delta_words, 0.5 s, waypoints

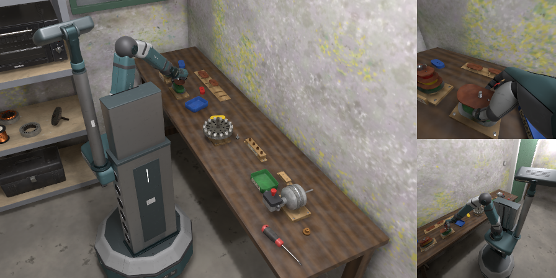R -168 1143 1968, -23 85 48, 91 0 42, 35, tips 15 13 124, 15 81 125, 6 45 64. Base. Camera 2035, 0 63 78, 100 0 0

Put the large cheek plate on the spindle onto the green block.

R down 18 tipaway 0 close 15t501516498i501486498m500500500 B500500500
